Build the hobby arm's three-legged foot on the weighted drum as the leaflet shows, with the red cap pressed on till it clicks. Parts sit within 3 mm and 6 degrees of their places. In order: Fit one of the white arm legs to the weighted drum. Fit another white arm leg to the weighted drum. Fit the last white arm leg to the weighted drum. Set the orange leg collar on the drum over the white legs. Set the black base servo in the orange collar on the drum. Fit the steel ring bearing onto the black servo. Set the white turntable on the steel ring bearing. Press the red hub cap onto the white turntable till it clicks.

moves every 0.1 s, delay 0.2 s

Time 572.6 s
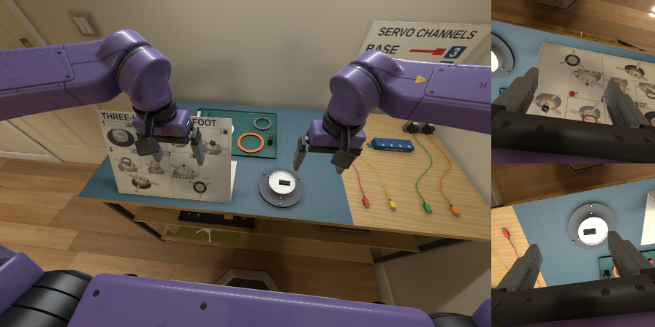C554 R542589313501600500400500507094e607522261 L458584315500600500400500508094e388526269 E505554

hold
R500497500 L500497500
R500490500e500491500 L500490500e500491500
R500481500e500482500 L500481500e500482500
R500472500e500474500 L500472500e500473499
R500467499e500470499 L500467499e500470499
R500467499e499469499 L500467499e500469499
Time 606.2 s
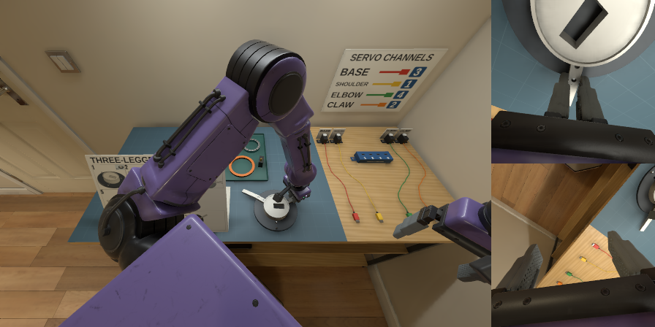C552 R585590269501600500425500567094e604523188 L546659332514599509454499589015e505529311 E543552

hold
hold
hold
hold
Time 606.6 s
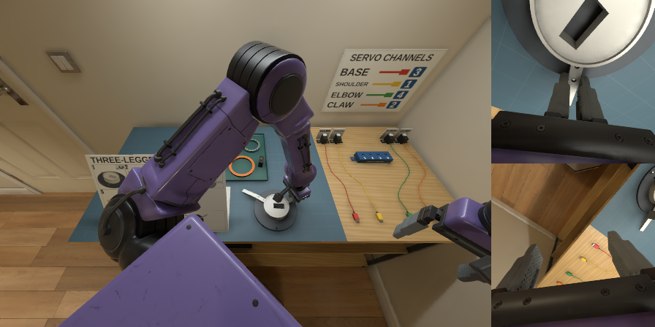C552 R585590269501600500425500567094e604523188 L546659332514599509454499589015e505529310 E543552

hold
L500500500500500500513
hold
hold
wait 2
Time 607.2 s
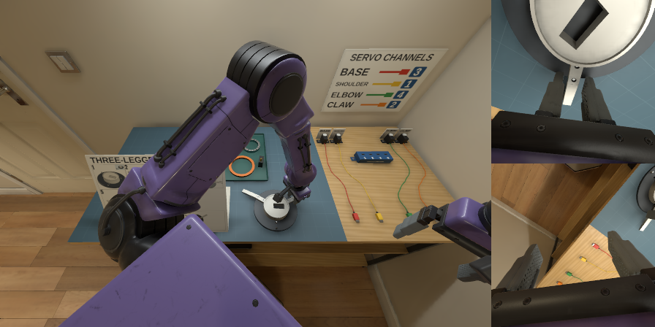C552 R585590269501600500425500567094e604523188 L546659332514599509454499589028e505529310 E543552

hold
L499485501500501500500
L496471503500502500500
L482462515501507501500
L466464528501512502500
L449473542501518503500
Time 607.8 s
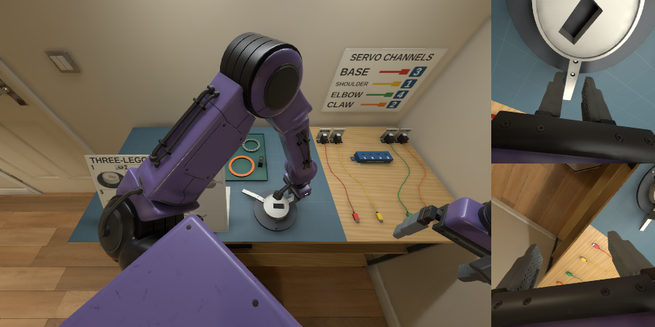C552 R585590269500600500425500567094e604523188 L544652333514599509456498590028e500524310 E543552

L438483550501523504500
L432492554502527505500
L430498555502530505494
L430500555502532505500
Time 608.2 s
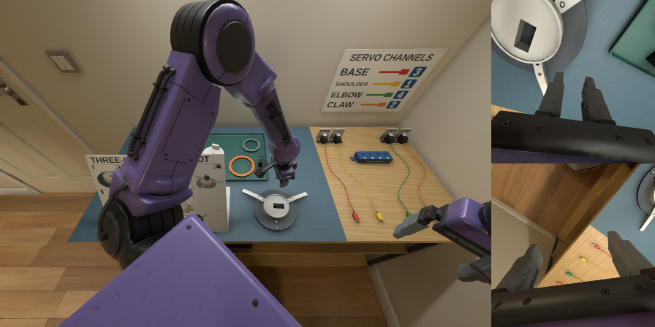C552 R585590269501600500425500567094e604523188 L527645347513599507478496597028e482520320 E543552

L429501555502534505500
L428501555502536505500
L427501554502538505500
L426501552502539505500
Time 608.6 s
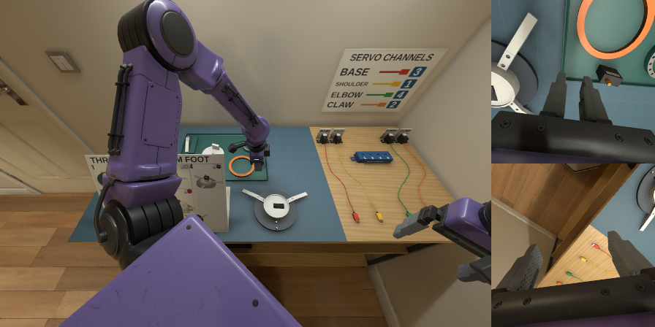C552 R585590269500600500425500567094e604523188 L505645364510599505514493599022e457524331 E543552

L425501551502539505500e430533506
L424501549502539505500e435535501
L423501548502538505500e442537498
L422501547501537505500e450537496
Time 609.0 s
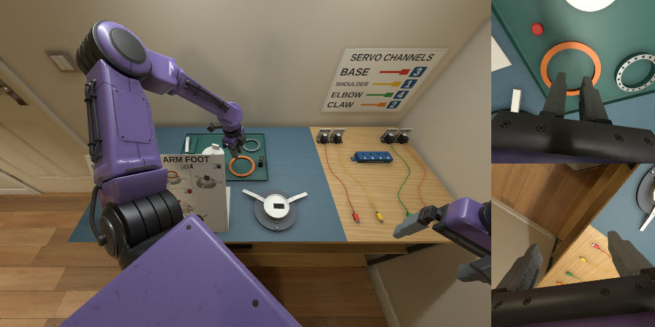C552 R585590269500600500425500567094e604523188 L482645380507600503554493584022e434534333 E543552

L422501546501536505500e458537495
L421500545500535504500e466537496
L421500545500534504500e473538497
L421501545500531504500e482538500
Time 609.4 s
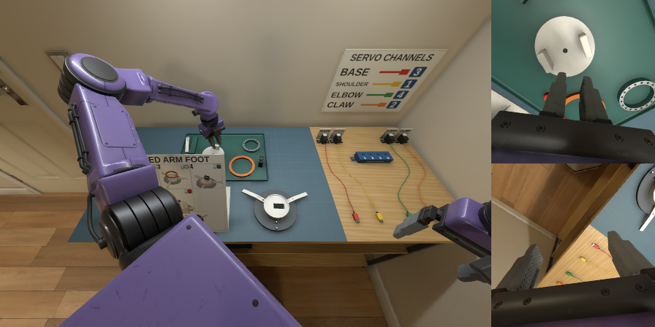C552 R585590269501600500425500567094e604523188 L457645394504600502583495556022e419546331 E543552

L422503544500528503500
L428508539500523503500
L436513534500518502500
L453513526500513502500
